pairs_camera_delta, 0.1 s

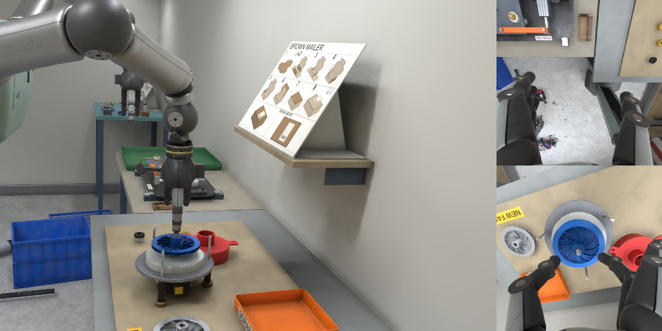R -162 123 1103, -7 97 23, -14 -24 96, 59, tips 0 -39 145, 23 101 131, 0 37 147, -23 100 131. L -395 -170 1634, -8 97 23, 24 24 -94, 126, tips 0 76 145, 23 -74 147, 0 -74 147, -23 -74 147. Base. Camera 572, 8 -97 -23

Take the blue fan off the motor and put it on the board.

R: position x=-1 y=+8 z=+3 grip=-5 thumb thumb_x=+0 thumb_y=+4 thumb_z=+0 index index_x=+0 index_y=+2 index_z=-2 middle middle_x=+0 middle_y=-4 middle_z=+0 ring ring_x=+0 ring_y=+2 ring_z=-2 | L: position x=+0 y=+0 z=+0 | base forward=+0 left=+0 turn_left=+0.0
